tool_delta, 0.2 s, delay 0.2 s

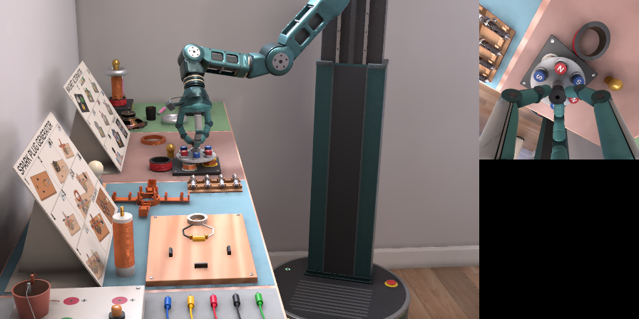R -124 585 1937, 0 100 0, -22 0 97, 23, tips 0 -23 151, 16 9 150, -16 9 151. Base. Camera 1470, 0 31 95, 100 -1 0

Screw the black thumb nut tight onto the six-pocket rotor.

R500499499500501604485t500517492i480488488m521488486
